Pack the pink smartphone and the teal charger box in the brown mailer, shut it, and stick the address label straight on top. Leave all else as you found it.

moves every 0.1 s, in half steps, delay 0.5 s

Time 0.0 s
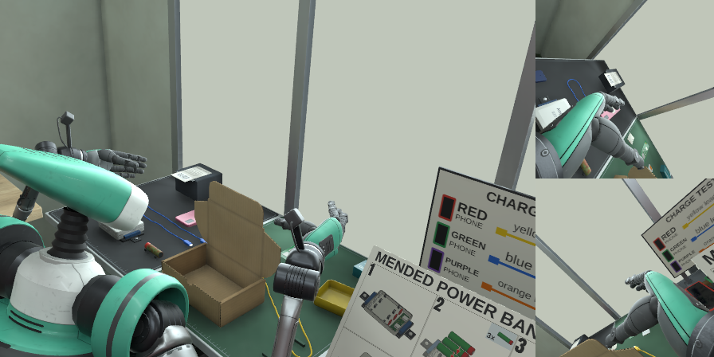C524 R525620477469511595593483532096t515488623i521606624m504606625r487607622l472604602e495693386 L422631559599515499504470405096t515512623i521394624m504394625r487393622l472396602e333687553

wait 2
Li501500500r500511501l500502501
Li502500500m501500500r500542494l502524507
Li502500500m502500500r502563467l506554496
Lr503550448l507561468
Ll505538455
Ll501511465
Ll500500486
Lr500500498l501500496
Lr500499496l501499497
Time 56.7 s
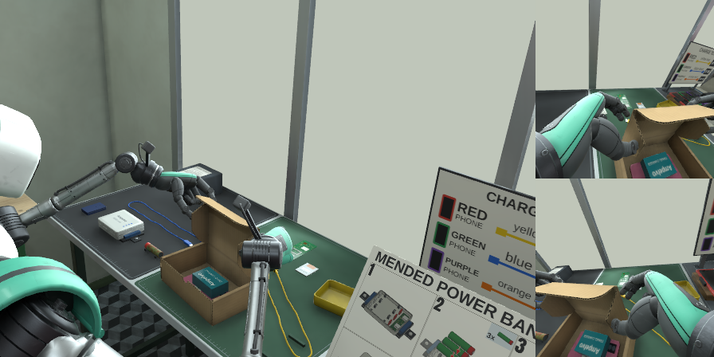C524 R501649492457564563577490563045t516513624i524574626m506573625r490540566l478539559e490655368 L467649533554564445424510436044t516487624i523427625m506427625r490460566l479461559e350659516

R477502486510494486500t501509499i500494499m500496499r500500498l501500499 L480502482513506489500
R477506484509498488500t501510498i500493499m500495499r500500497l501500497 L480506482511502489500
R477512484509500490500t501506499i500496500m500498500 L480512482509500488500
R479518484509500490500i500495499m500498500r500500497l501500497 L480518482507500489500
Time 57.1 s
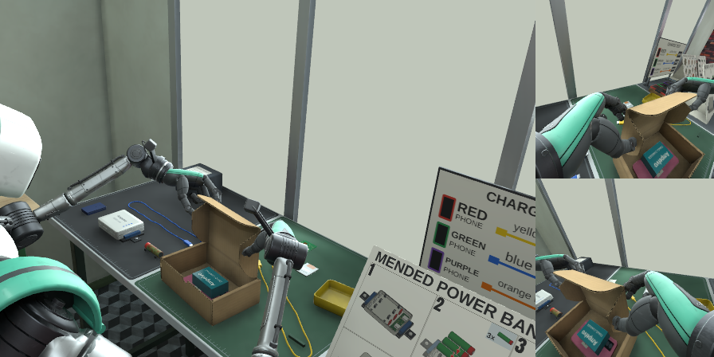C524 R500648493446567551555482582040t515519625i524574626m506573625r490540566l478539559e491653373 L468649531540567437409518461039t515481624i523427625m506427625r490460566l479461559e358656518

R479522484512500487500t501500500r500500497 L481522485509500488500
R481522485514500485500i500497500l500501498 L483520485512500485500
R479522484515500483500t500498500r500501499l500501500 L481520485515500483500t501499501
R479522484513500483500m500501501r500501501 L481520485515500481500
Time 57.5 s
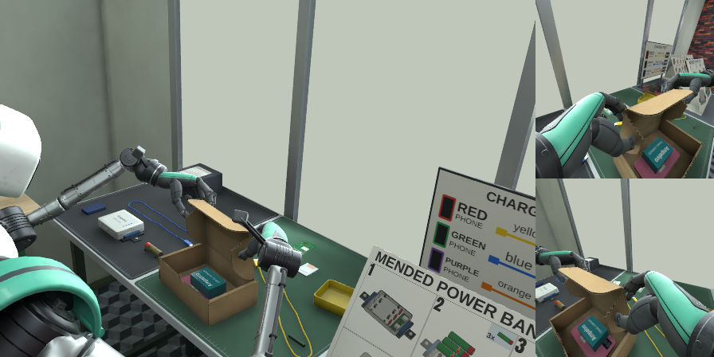C524 R496649490451568554550471582029t515525624i524571625m506569624r490540563l479539557e490655367 L464650528544569442410529466037t515479624i524427625m506427625r490460566l479461559e352660515

R479522484513500481500i499498500l500500502 L482520483515500481500t500500501
R479524484515498481500t501498501r500500502l500499502 L482522483515500481500
R481526485515500483500 L483522485515500483500t500501500
R483526485515500483500r500500502l500499501 L485524486515500483500
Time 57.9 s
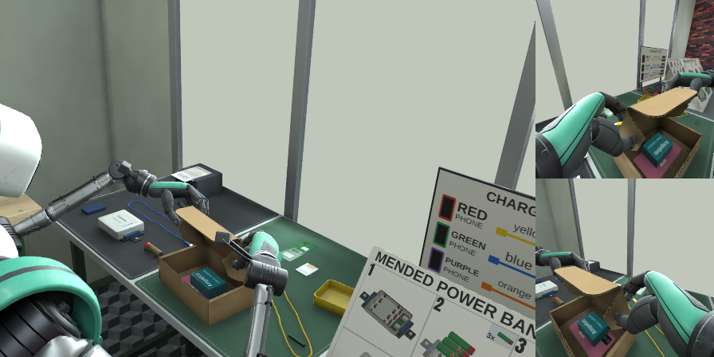C524 R493653487458568560547460579028t515525624i524570625m506568624r490540561l479540555e487657361 L461654525550568447414539469036t515478624i523427625m506427625r490460566l479461559e347664512

R485526488515500483500l500500501 L487524486513502483500t501502499
R486526490512500487500t501500500r500500501 L487522488510502484500
R495522495506500491500t501499500i500499500m500501500l501500501 L480504505506500491500t502504499i500497500m500497500
R507516498t501500500m500501500r500499501l501500501 L473482524i500498500m500498500
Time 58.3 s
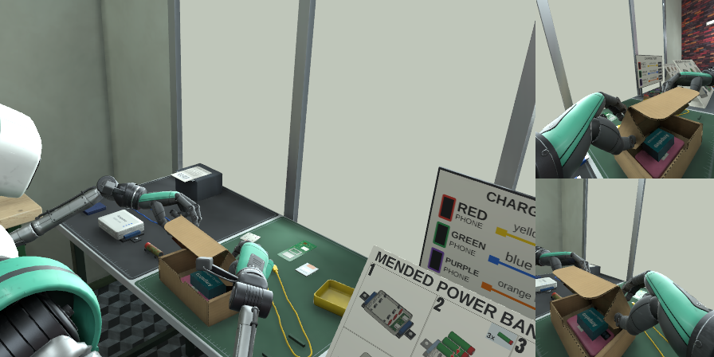C524 R489657484467566567540445574032t514523624i524571626m506569625r490541562l479540557e484659354 L457658522560566455420554474036t515478625i524427625m506427625r490460566l479461559e340670506

R508514502t501495500i500505500m500506500r500500502l500500502 L475464524502494507500t502506500i500495500m500495500
R505512503i500505499m500506500r500500502 L482458512502490515500t500502500i500498500m500498500
R501510502i500505499m500506500l500500501 L493454494505486522500t499504500i500496500m500495500
R500508500 L501454480505484526500t499501500i500498500m500498500
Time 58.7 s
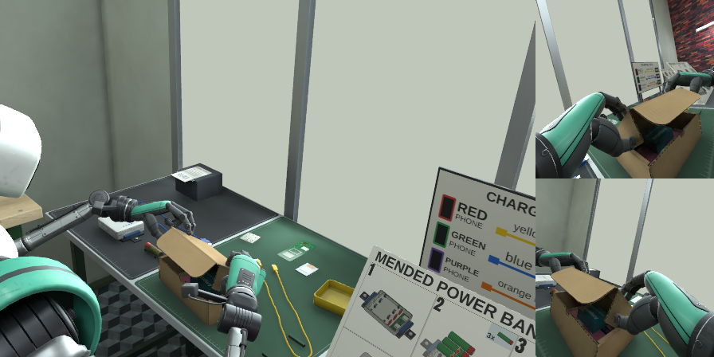C524 R486662482474563573533434568033t514522624i524571626m506570625r490541564l478539558e480659348 L454662520567563461427565480038t514480624i524426625m506427625r490460566l479461559e336675499

Rm500501500 L505456472505482528500t499504500i500496500m500496500
Ri499499500m500499500 L505460472505480528500t500501500i500499500m500499500
Rt500498500i499498500 L510462472505480528500t500504500i500496500m500496500
Rt500497500 L512466470505480528500t500501500i500499500m500499500
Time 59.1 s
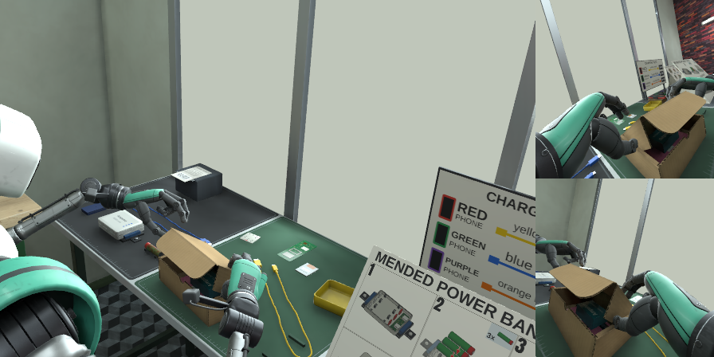C524 R487664482475563574533434568044t515518624i524578625m507577626r490541566l478539560e481659348 L450654523563570467423559476048t516485624i524422625m506422625r490460566l479461559e330669504

Ri500497500m500498499 L514472469505480528500t500503500i500497500m500497500
L517480467505480528500t500501500i500499500m500499500
R500504500t499497501i500496500 L522486464505482528500t500503500i500497500m500497500
Rm499498500 L524494463504482530500
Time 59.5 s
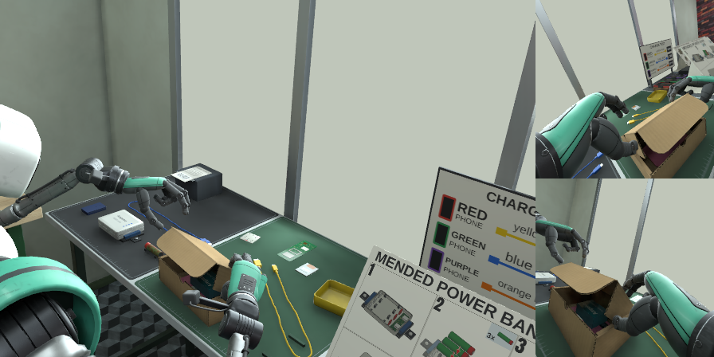C524 R487664482475563574533434567045t515518624i524579625m507578626r490541566l479539560e480659348 L450647519553582477417545469053t515487624i524419625m506419625r490460566l479461559e330661511

Rt499496501 L529502462504482530500
Rt499496500i499496500 L534510459505482528500
L535518460507480529500
Ri499496500 L538520458507480529500
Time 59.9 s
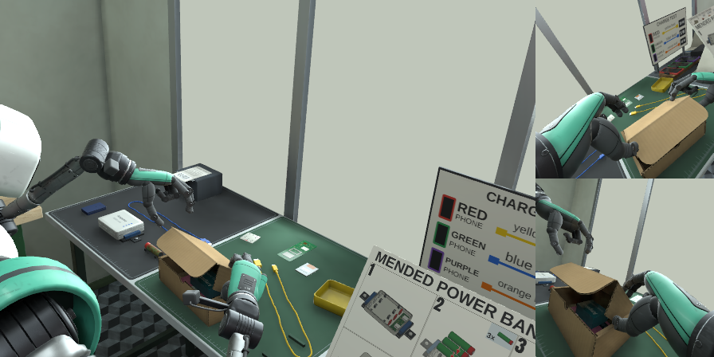C524 R488664482475563574533434567045t515518624i524579625m507577625r490541566l479539560e480659348 L453642512537592487414529457058t515490624i524416625m506416625r490460566l479461559e343655518

Rt499495500 L535518462505484526500
Ri500495499 L530516466505486522500e568470487
Rm501499500 L518510478503490513500e539474494
L506504491
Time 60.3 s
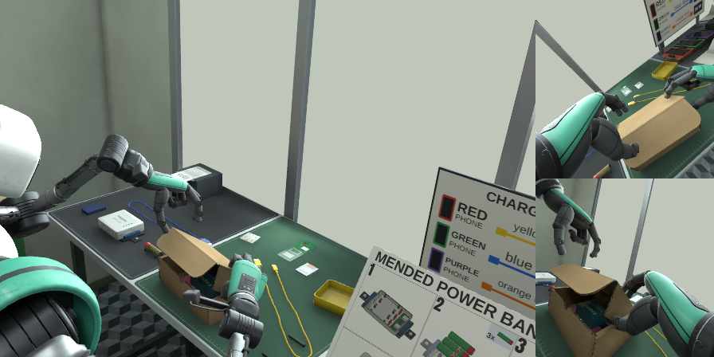C524 R488664482475563574533434567044t515518625i524578626m506577625r490541566l479539560e481659348 L458644504518598494417512446062t515492624i524415625m506415625r490460566l479461559e362650521

Rt498495500
L500500500500502500500
hold
L500500500
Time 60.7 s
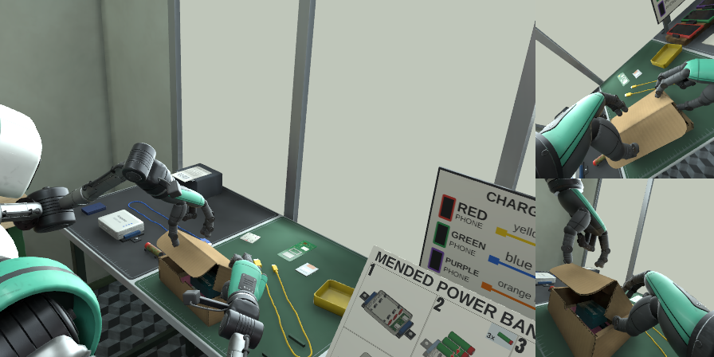C524 R488664482475562574533434567044t516517624i524577625m506577625r490541566l479539560e481659348 L465648497500600500423500436062t515492624i524415625m506415625r490460566l479461559e381643517

R500508500 L498514499500502500500
R500510500 L494530500502504499500t500497500i500502500m500502500
L494534500505504495500t500496500m500501500
R498510499i499495500m499500500 L496526501506502491500t500488500i500506500m500505499r500500498l500500499
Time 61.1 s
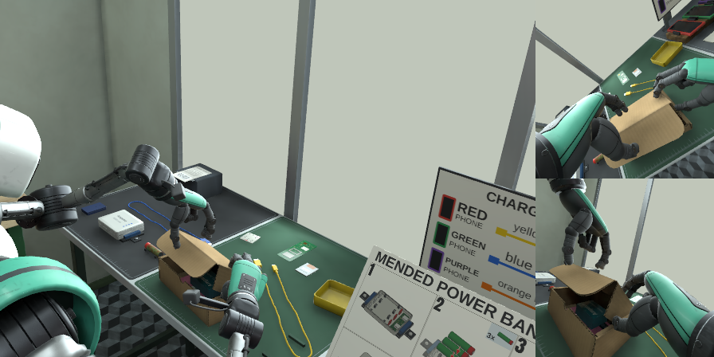C524 R488664482475562574533434567044t515517624i524577625m507576625r490541566l479539560e480659348 L465648497500600500423500436062t515492624i524415625m506415625r490460566l479461559e382643517

Rt497494501 L498516499510500486500t500496500i500504500m500504500r499500500l500500501
L500510500515500481500t500494500i500503500m500503500r500500499l501500500
L500512500518500478500t501487498i500507499m500506499r500500498l501500498
Rt497491500i500496499m500501500 L500512500519498476500t501480497i499510499m500509498r500500497
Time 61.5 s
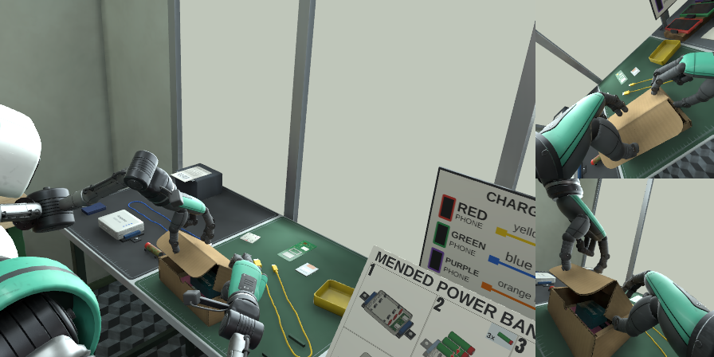C524 R488664482475562574533434567044t516518624i524577625m507577625r490541566l479539560e481659348 L464652497501600501422501438060t515491624i524415625m506415625r490460566l479461559e380645518

R501508502t497489500i500498500m500503500 L500512500519498476500t501489499i500505500m500504500r500500497l500500497
R501506504t497488500 L500512500518500478500t500498500i500503500m500502500r500500497l500500498
R501506504t497488500i499499500 L499512502518500480500t500499500i500504500m500503500r500499498l500499498
Rt497488500i499500500 L501512502515500483500i500505500l500499499
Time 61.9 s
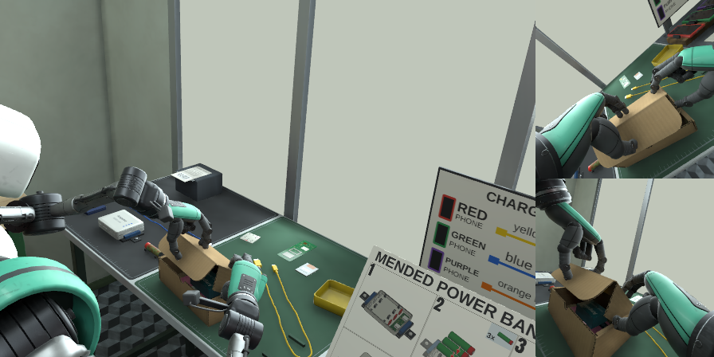C524 R488664482475562574533434567043t515518625i524577626m506577625r490541566l479539560e481659348 L464656497514598511423518439047t515483624i524422625m506421625r490460565l479461559e373649518

Rt497488500i500502500 L503512503515500483500r500499500e479506503
Rt497487499i501503500 L503512503515500481500t500497500m500502500l500500501e477506502
Ri501503500 L499516502513500483500
Rt496487499 L496522499512500485500l501500500
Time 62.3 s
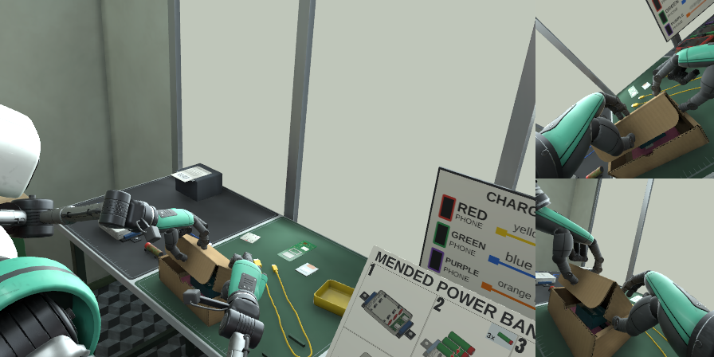C524 R488664482475563574533434567046t515516625i523576626m506580625r490541566l479539560e481659348 L464657497531592524428539443034t515475623i524426625m506426624r490460561l479460555e366652519

Rt496487500 L495524497511500489500r500500499l501500499
Rt496487500 L497524497509500490500t500499500r500500498
Rt497486500 L498520499t499500500r500500499
L498518499498498501500t500504501i500499500m500499501r500501506l500501505
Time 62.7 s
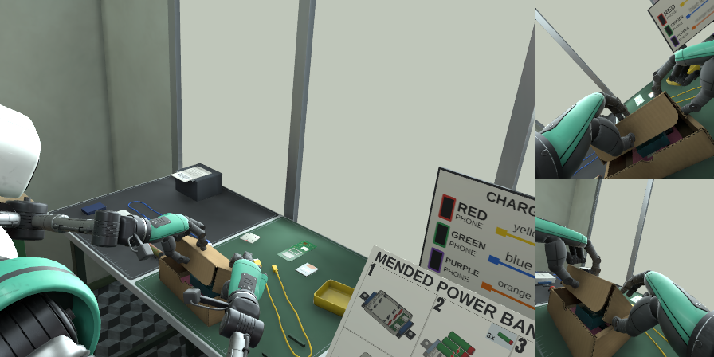C524 R488664483475563574533434567048t515516624i524578626m506580625r490541566l479539560e481659348 L464658497541585532433553447030t515474623i524429625m506428624r490459561l478460556e363653519

Rt497486500 L500514500494498509500t500499501i500501500m500500501r500501506l500501505
L499512502493500513500t500496500i500502500m500501500r500500502l500500502
L499510502490500514500t500497499i500501500r500500498l500500498
L498510501488500513500t500498499r500499496l500500498
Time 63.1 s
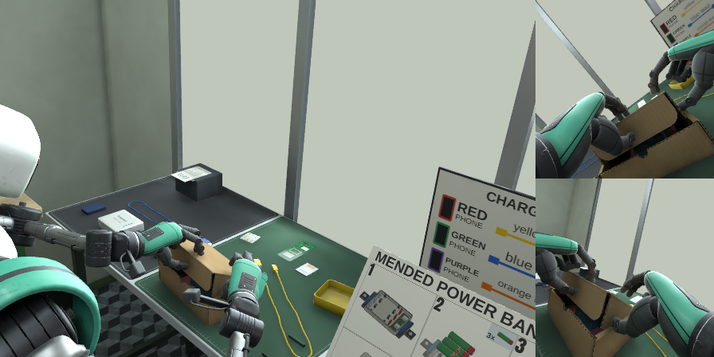C524 R488664483475562574533434567049t515515624i524580626m506580625r490541566l479539560e481659348 L463662496549578538438562451030t515474623i524429625m506429624r490459560l479460555e358656518

R503498495t496485500 L498508499487500517500t500499499i500501500m500500499r500500498l500500498
R510484486 L496510499484498523500i500501500r500500498e520490503
R521474475 L495508497481500524500t500501500i500499500r500500499l500499499
R530468466t501495499i500498500m500498500 L495508495482500522500t500502500m500499500
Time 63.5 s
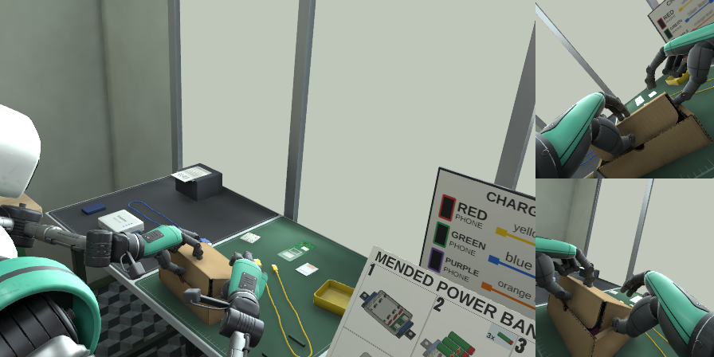C524 R488664483475562574533434567050t515515624i524580626m506580625r490541566l479539560e481659348 L462664495544583535435556449032t515475624i524428625m506428625r490460565l479460559e358656518

R535460462495506497500t503508500 L495510495485500519500t500505500i500495499m500496500
R535454462487510493500t503512500i500497500m500497500 L497512497488500515500i499495499m500496500
R529450468483514487500t502513500i500497500m500497500 L497512497494500509500
R524454479477516486500t501512500i500496500m500496500 L498514499i500499500
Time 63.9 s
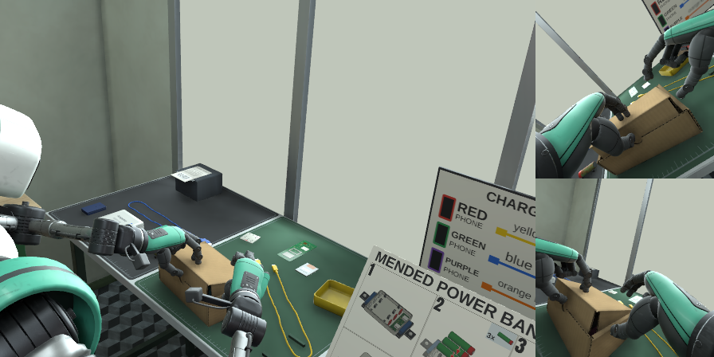C524 R490661480475563573533434568063t512501624i524580626m506580625r490541566l479539560e482655346 L461666494531592524428539443033t515475623i524427625m506426624r490460561l478460556e362655518

R525454484475520485500t500503500 L500514500i500501501
R525454484477520486500t500509499i499493499m500494499r500500498l500500498 L499512502m500500501
R525454484477520486500t500502500i500496500m501497500r500499500l501500500 L500510500i500502500
R525454484477520486500t500504500i500496500m501496500 L500510500m500502500
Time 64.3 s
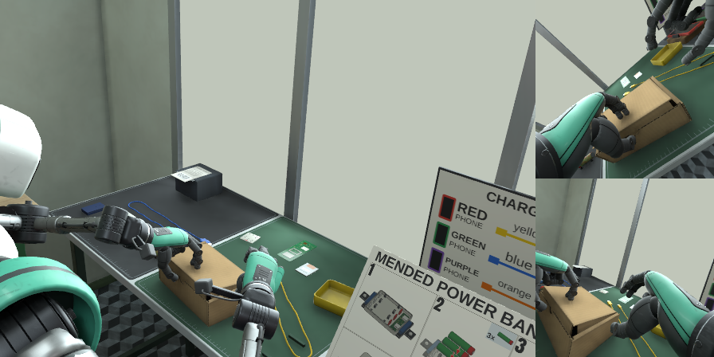C524 R497653473481568571534437570053t514509624i524577626m506577625r490541566l479539560e484645340 L460668493521596517424527440042t515479623i523422624m506422624r490459561l478460556e364655518

R523454483477520484500t500503500i500498500m500497500r500500501l500500501 L499510502m500503500
R523456485477518484500t500504500i500497500m500496500
R520460487477518486500t500504500i500497500 L499482502m500503500
R518466488480516489500t500504500 L499450504t500503501i500501501m500502501r500500505l501501504
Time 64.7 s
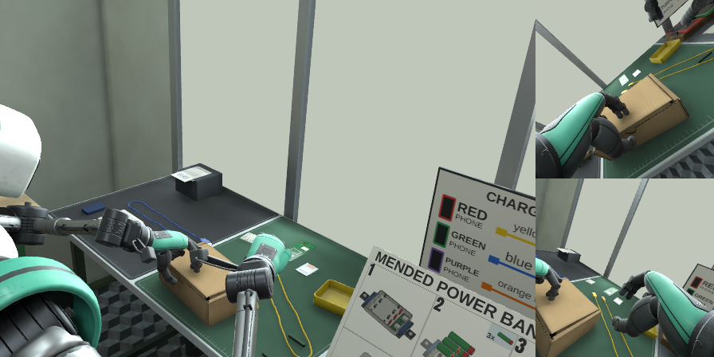C524 R502644468498580559538446575037t515519624i523571625m506572625r490541565l479539559e486639339 L460670493521596516424526440043t515480623i523422625m506421624r490459561l478460556e363655517

R510478492487510493500t500504500i500499500m500499500 L491426518501502498500l501502503e504468518
R503492497t500502500i500498500m500499500 L480422538501504496500t500500501m500501501l501501503e479460525
Rt501509498i499495498m500495498r500500498l500500498 L468430558503506495500t500497500i500502500m500501500l500500501
Rt500501500i500501500m499500500r499500500l501500500 L460442572504508493500t501490499i500505499m500505499r500500498l500499499
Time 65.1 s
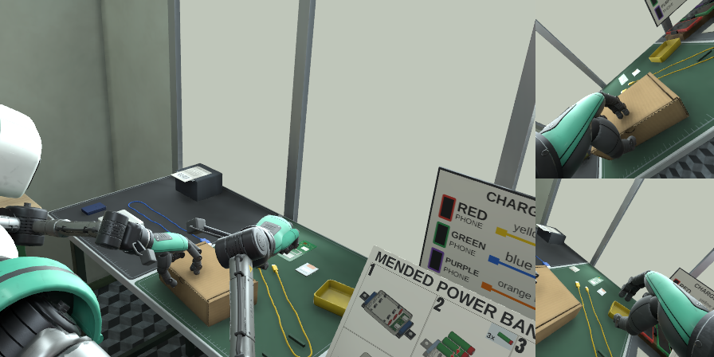C524 R509634464517589542544455577029t515523624i524567625m506567625r490540566l479539560e491638347 L459670493520597516424526440041t515480623i523424625m506423625r490459561l478460556e363656517

Rm500501501 L457450578506508493500t500497500i500504500m500503500r499500500l500499500
Ri501503501r500500501l500500501 L459452578506508493500t500493499i500504499m500505499r500500499l500500499
L459450576504508493500t499502500i500501500m500501500r500500501l500500501
L459450578504508493500t500498500i500502500m500502500
